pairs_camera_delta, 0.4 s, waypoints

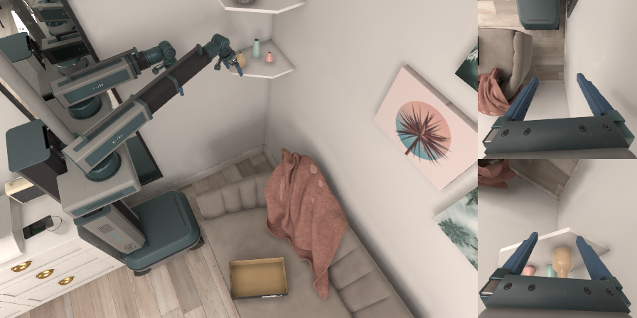R -24 -469 1599, 26 25 93, -77 -53 36, 80. L -315 -368 1568, 4 51 86, -52 -72 46, 80. Camera 2352, -4 -51 -86

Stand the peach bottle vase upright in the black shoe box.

R: position x=+5 y=-29 z=+17 rotation rx=+0.6 ry=-0.7 rz=-1.5 | L: position x=-4 y=+2 z=-1 rotation rx=+0.1 ry=-0.1 rz=-0.1
